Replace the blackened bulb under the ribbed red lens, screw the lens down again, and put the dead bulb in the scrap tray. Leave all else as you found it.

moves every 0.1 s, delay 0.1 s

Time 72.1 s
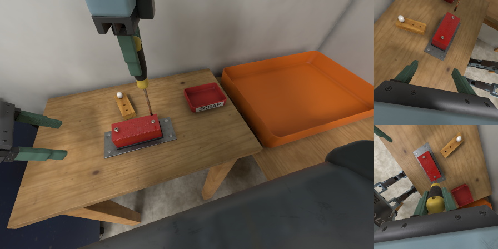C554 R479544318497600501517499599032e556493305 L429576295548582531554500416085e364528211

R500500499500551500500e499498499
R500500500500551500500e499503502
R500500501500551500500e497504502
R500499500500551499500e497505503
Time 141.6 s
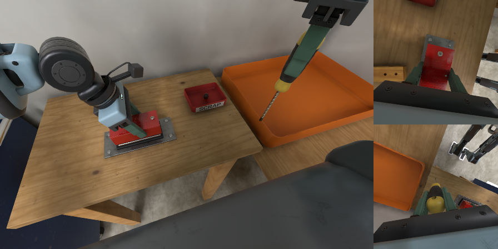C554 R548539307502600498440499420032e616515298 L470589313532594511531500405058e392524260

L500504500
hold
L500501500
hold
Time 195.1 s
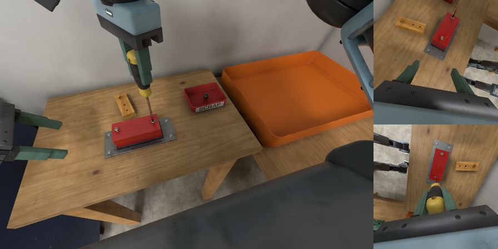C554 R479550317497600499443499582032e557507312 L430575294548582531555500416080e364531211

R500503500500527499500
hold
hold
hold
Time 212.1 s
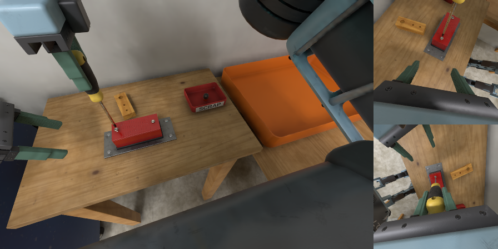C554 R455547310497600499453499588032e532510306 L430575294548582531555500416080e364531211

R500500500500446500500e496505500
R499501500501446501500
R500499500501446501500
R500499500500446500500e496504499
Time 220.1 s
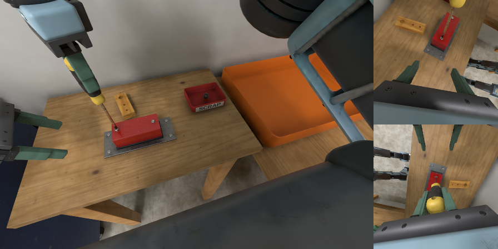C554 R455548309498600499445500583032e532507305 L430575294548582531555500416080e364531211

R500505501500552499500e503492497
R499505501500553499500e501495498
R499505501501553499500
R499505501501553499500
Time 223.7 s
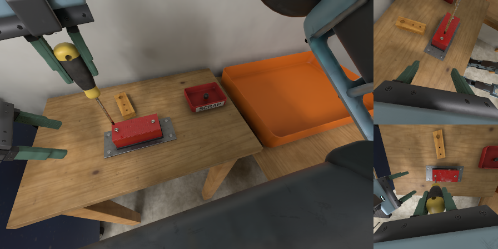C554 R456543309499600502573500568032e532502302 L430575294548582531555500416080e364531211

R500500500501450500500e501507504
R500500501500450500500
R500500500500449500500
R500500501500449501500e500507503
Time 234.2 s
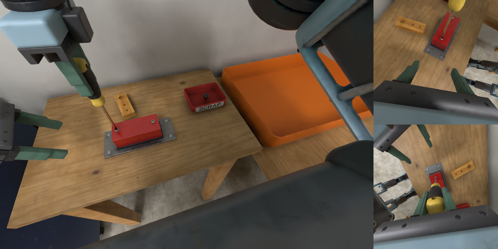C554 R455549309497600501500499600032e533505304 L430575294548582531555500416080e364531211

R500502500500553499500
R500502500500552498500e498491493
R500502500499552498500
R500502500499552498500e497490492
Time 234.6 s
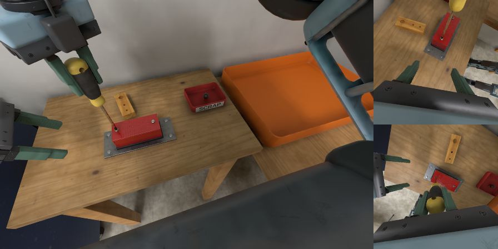C554 R455549310498600502571500571032e532501302 L430575294548582531555500416080e364531211

R500502500500553499500
R500502500500553499500
R500503500499553498500e496492492
R500503500499552498500
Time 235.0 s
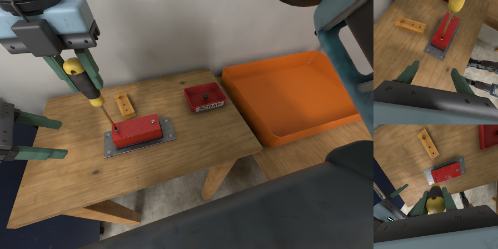C554 R455549310500600502599500489032e531497299 L430575294548582531555500416080e364531211

R500503499500552498500e496491491
R500503499500552499500
R500503499499552499500e498499498
R500503500499551499500
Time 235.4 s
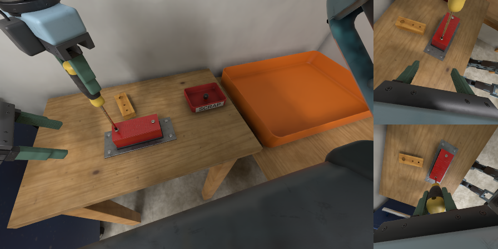C554 R455549310501600501570500428032e530495296 L430576294548582531555500416080e364531211

R500503500499535499500
R500503499500514499500
hold
hold
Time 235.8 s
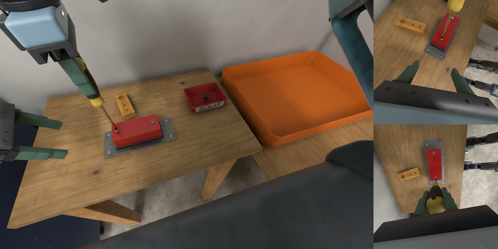C554 R455549310502600501543500410032e530494295 L430575294548582531555500416080e364531211

R500498500
R500494500499495500500e500504503
R500494500500477500500e501510508
R500497500500457501500e501511509
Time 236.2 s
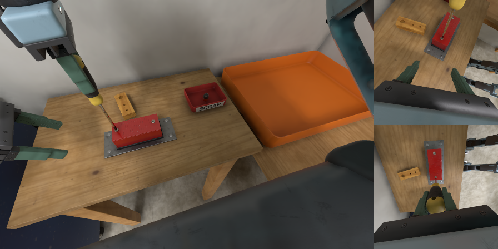C554 R455548310502600501563500423032e530496297 L430575294548582531555500416080e364531211

R500499500500448501500
R500499500500447501500
R500499500500447500500e501509506
R500500500500446500500
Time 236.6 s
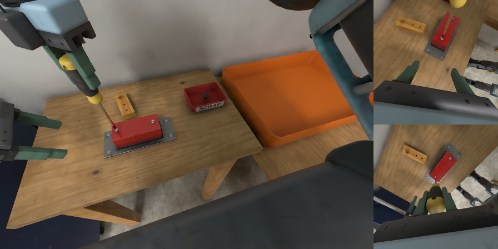C554 R455547310501600501598499482032e530500300 L430575294548582531555500416080e364531211

R500500500501446501500e502507506
R500500500500446501500
R500499500500446501500e502506504
R500500500500446501500e502503503
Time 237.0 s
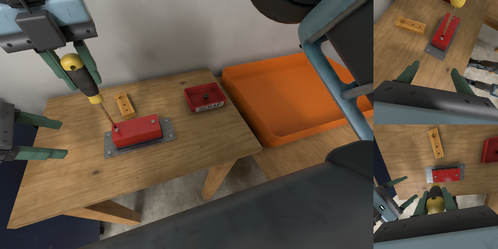C554 R455547309499600502580500560032e531504303 L430575294548582531555500416080e364531211

R500499500501446501500
R501500500501446500500e501507504
R501501500500446500500
R500499500500447501500
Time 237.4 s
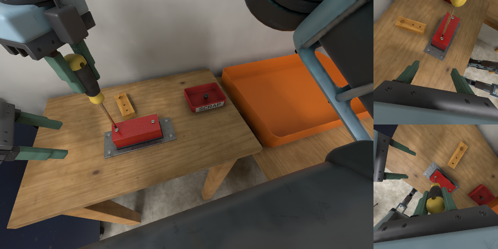C554 R455548309498600501512499599032e532507304 L430576294548582531555500416080e364531211

R500500500500446501500e499507503
R500500500501446501500
R500499500501446501500
R500500500501446500500e497506501
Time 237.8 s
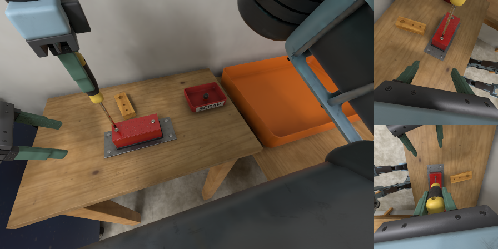C554 R455547309498600499428499570032e531510306 L430575294548582531555500416080e364531211

R500500500501446500500
R500500500500446501500
R500500500500446501500e497506501
R500500500501446501500
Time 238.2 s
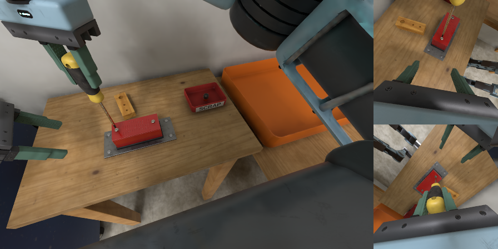C554 R455547309499600498400499506032e530513306 L430575294548582531555500416080e364531211

R500499500501446501500
R500500500500450500500e496503499
R500501500500469500500
R500503500e502497500
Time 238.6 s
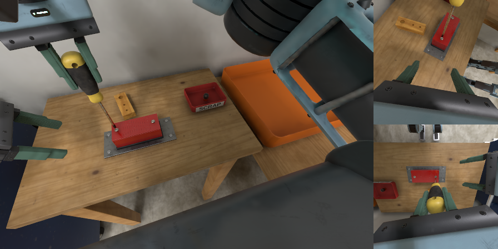C554 R455548309500600498418499443032e528515306 L430575294548582531555500416080e364531211

R500505500500506500500e503496500
R500506500500517500500
R500505500500532500500
R500501500500545500500
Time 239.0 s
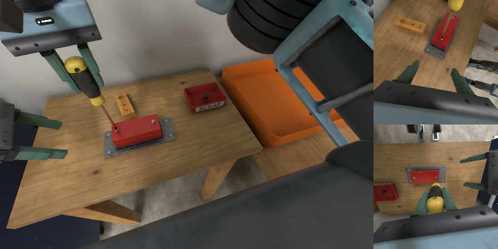C554 R455550309500600498406499465032e530514307 L430575294548582531555500416080e364531211

R500501500500551499500e504493499
R500501501500552499500
R500501501500552499500
R500501500500551499500e503492498
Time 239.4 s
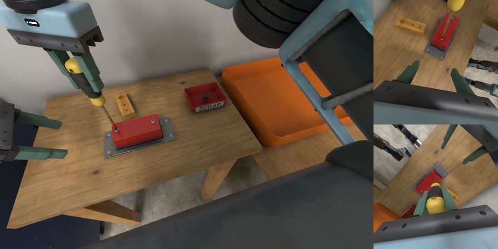C554 R455550309498600498409499540032e531512307 L430575294548582531555500416080e364531211

R500501500500552499500
R500501500500552499500
R500501500500552499500e501492497
R499502501500552499500
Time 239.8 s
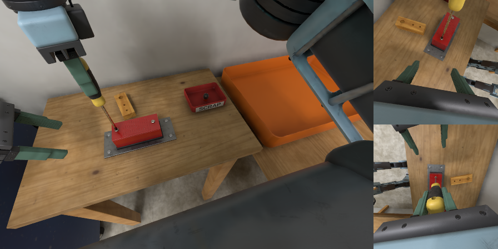C554 R455550309497600500464499593032e532508305 L430575294548582531555500416080e364531211

R500502501500551499500e500491496
R500502500500552499500
R500502500500552499500e499490495
R500502500500548499500
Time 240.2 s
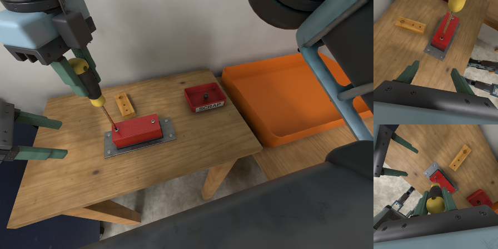C554 R455550309498600501541500591032e532504304 L430575294548582531555500416080e364531211

R500502500500530499500
hold
hold
R500502501500500499500
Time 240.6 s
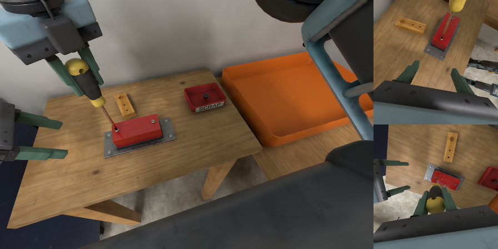C554 R455550310498600502563500577032e532503303 L430576294548582531555500416080e364531211

hold
R500502500
R500502500500502499500
R500502500500518499500e499495496
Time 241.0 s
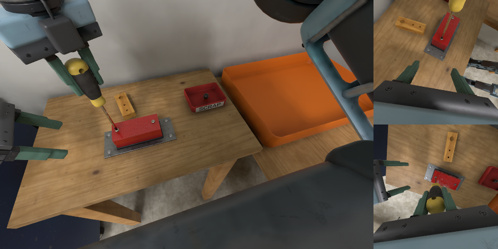C554 R455550310498600501565500576032e532503303 L430576294548582531555500416080e364531211

R500503500500536499500
R500503500500544499500
R500503500500543499500e498492494
R500503500500527499500
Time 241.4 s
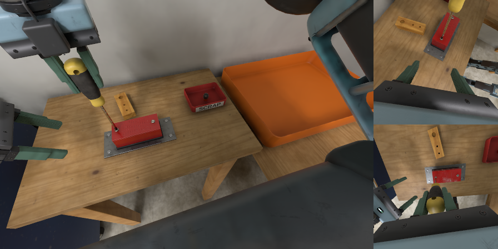C554 R455549310499600502596500527032e532499300 L430575294548582531555500416080e364531211

R499503500500509499500
hold
R500503500
R500503500500502500500
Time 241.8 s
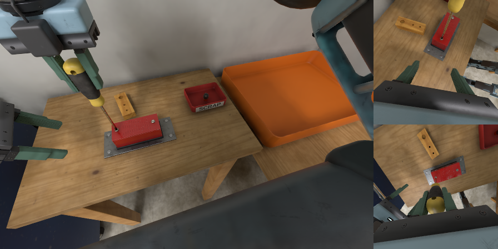C554 R455549310500600502598500518032e531499300 L430575294548582531555500416080e364531211

R500503500500519500500
R500503500499536499500
R499503500499544499500e497494494
R499503499500542499500e498498497
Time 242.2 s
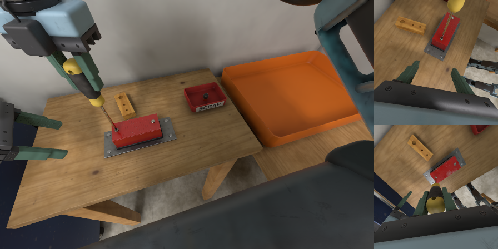C554 R455549310501600501596500473032e531497298 L430575294548582531555500416080e364531211

R500503499500527499500
R500503500
hold
hold
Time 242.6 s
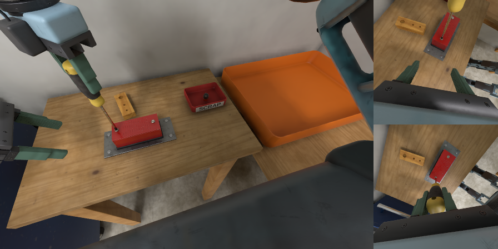C554 R455549310501600501587500451032e530497298 L430575294548582531555500416080e364531211

R500503500500519500500
R500503500500538499500
R499503500500545499500
R499504500500543499500e498493493
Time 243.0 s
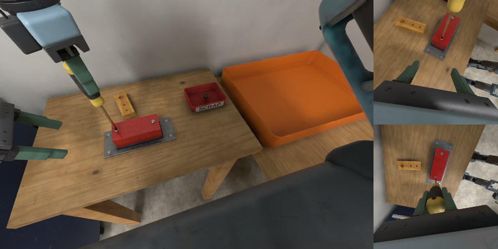C554 R455549310502600501557500418032e530496297 L430575294548582531555500416080e364531211

R500504500500527500500
R500504499500509500500
hold
R499504500
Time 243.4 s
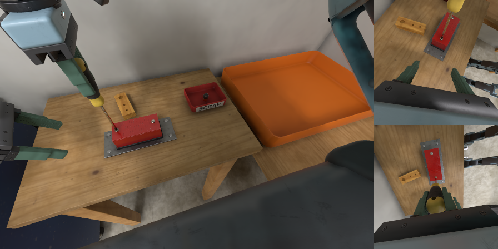C554 R455549310501600500535500406032e530494296 L430575294548582531555500416080e364531211

R499503500
R499499500
R499495500500496500500
R500494500500477500500
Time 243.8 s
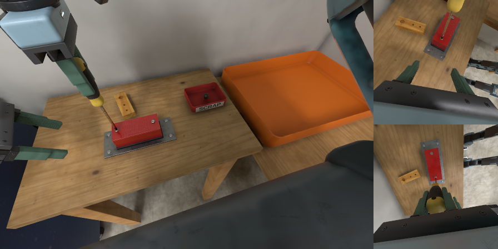C554 R455549310502600500537500407032e529494295 L430575294548582531555500416080e364531211

R500496499500457501500e502505505
R500499500500448501500e502507507
R500500500500446501500
R500500500500446501500
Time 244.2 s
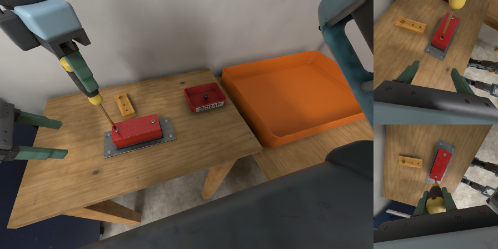C554 R455548310501600501589500455032e530498299 L430576294548582531555500416080e364531211

R500500500500447501500e502508506
R500499500501446500500
R500499500501447501500
R500500500500446501500e502509506
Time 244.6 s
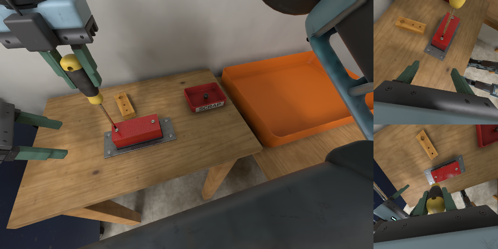C554 R455548310500600502594500534032e531502302 L430575294548582531555500416080e364531211

R501500500500446500500
R501499500500446500500
R500499499500447501500e501508505
R500500500500447501500
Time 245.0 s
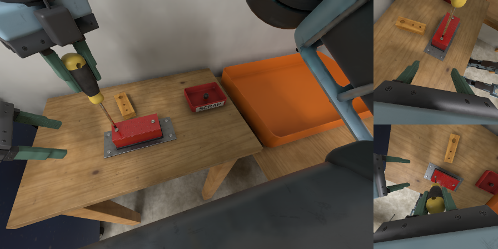C554 R455548309498600501541500591032e532506304 L430575294548582531555500416080e364531211

R500500500501446501500e500508504
R500500500501446501500
R500499500501446501500e499505502
R500500500500446500500
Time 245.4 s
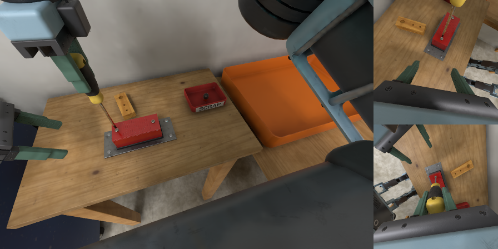C554 R455548309498600500461499592032e531509305 L430575294548582531555500416080e364531211

R500500500500446500500
R500500500501446501500e498507502
R501500501501446501500
R501499500501446501500e498504501
